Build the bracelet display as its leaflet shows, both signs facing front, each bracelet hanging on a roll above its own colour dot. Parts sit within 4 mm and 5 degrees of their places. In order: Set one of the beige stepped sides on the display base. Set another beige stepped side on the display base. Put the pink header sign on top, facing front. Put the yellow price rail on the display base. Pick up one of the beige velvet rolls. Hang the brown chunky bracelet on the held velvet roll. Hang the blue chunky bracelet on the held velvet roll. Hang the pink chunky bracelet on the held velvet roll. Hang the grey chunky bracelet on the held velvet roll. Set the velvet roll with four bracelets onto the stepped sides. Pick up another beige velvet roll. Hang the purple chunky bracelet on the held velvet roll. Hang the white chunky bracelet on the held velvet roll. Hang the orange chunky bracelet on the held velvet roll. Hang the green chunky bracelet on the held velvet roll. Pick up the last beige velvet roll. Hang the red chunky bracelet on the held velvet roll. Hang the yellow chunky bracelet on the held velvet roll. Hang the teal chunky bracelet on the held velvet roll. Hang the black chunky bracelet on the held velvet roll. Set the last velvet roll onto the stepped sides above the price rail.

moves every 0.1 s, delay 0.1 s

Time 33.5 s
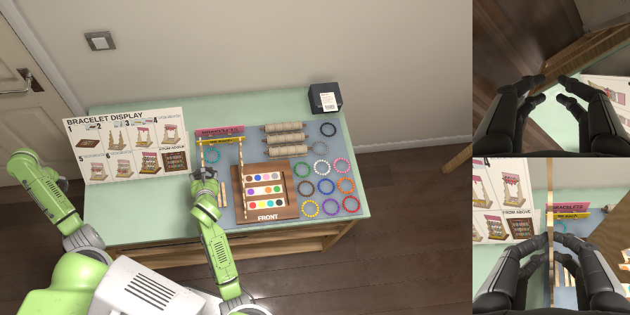C565 R475820380490564576599501512000t519493646i518508646m482507646r482492645e506810266 L344839371500600500546500589018t518517646i518483647m482483647r482517647e392800314

R465475482500495499500
R464472482500492500500
R466470484500489500500
R469472487500488500500t500527483i500463474r500534477
R473477490500489501500
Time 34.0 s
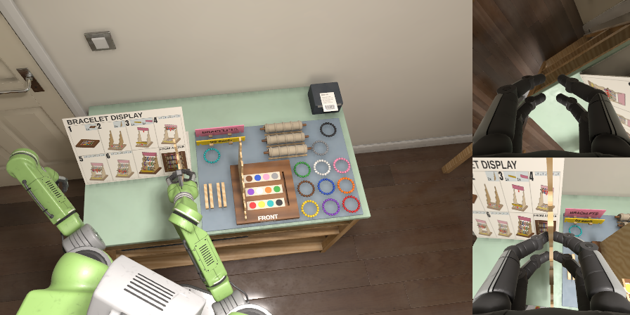C565 R458808373482564575597500523000t519493646i518508646m482507646r482492645e503806268 L344839371500600500546500589018t518517646i518483647m482483647r482517647e392800315

R480483492500492501500
R487490494500495501500
R494495496
hold
hold
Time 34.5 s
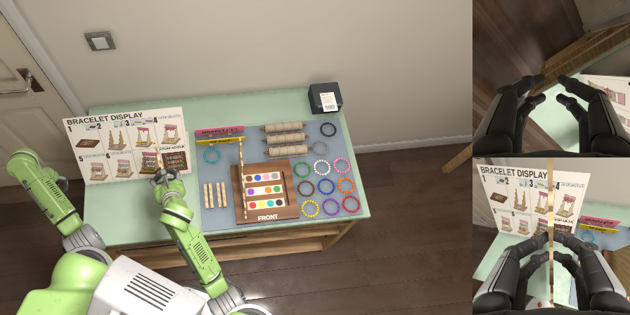C565 R448800370473564572594501535000t519493646i518508646m482507646r482492645e500802270 L344839371500600500546500589018t518517646i518483647m482483647r482517647e392800314

hold
hold
Rr500534478
R501500499
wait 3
B501497500
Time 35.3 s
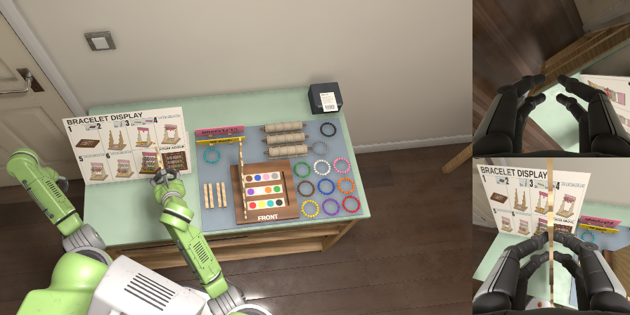C565 R448801370473564572594501535000t519493646i518508646m482507646r482492645e500803270 L344839371500600500546500589018t518517646i518483647m482483647r482517647e392800314

B505488500
B511475500
B516462500
B520452500
Rr500533479 B523445500
